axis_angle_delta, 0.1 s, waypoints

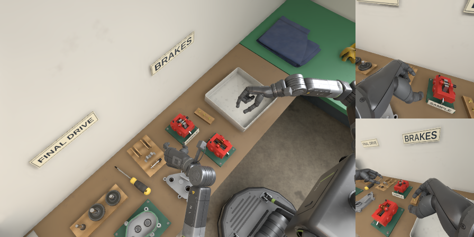R 475 -148 995, 6 70 -71, 98 9 18, 11, tips 15 28 124, 15 65 125, 6 44 75, -10 40 66, -22 39 60. L 575 158 954, 44 -53 -73, -82 -57 -7, 34, tips 15 -13 125, 15 -80 125, 7 -43 74, -10 -40 66, -21 -39 60. Base. Camera 310 411 1904, 32 -33 -89, -73 -69 -1

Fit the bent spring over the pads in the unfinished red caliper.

right position: 0.0 -0.1 0.0; thumb: 0.0 0.0 0.0; index: -0.1 0.0 0.0; middle: 0.0 0.0 0.0; ring: 0.0 0.0 0.0; little: 0.1 0.0 -0.1
left position: 1.1 1.4 -0.7; rotation: -0.10 0.00 1.00 14.2; gripper: 3.4; thumb: 0.0 0.0 0.0; index: 0.0 0.0 0.0; ring: 0.0 0.0 0.0; little: -0.1 0.0 -0.1
base: 0.1 0.0 0.0
